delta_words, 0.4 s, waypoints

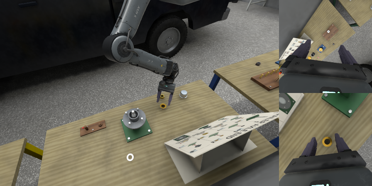R 105 627 489, -20 85 -48, -92 0 39, 61. L 849 62 633, 3 98 -20, -79 14 59, 94. Base. Camera 696, -6 74 67, 100 8 0

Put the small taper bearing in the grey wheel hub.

R left 1 down 40 away 1 L right 0 B500500500
